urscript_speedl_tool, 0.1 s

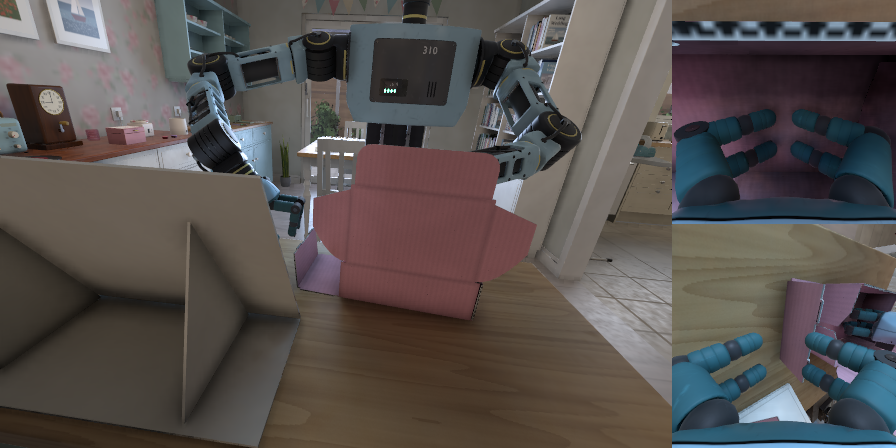R -82 261 536, 59 81 -5, 81 -59 -7, 37, tips 19 -27 111, 19 26 111, -19 26 110, -19 -26 111. L 177 328 481, 0 100 0, 97 0 -23, 13, tips 19 14 109, 19 -15 109, -19 -14 109, -19 15 109. Base. Camera 323, 2 38 92, 100 -5 0

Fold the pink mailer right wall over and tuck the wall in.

speedl(in_tool([-0.024, 0.008, 0.134, -0.08, 0.23, 0.11]), a=5) # right
rq_move(172) # right
set_thumb([0.000, 0.000, 0.000]) # right
set_index([0.000, 0.000, 0.000]) # right
set_middle([0.000, 0.000, 0.000]) # right
set_ring([0.000, 0.000, 0.000]) # right
speedl(in_tool([0.000, 0.000, 0.000, 0.00, 0.00, 0.00]), a=5) # left
rq_move(218) # left
set_thumb([0.000, 0.000, 0.000]) # left
set_index([0.000, 0.000, 0.000]) # left
set_middle([0.000, 0.000, 0.000]) # left
set_ring([0.000, 0.000, 0.000]) # left
set_base([0.000, 0.000, 0.00])
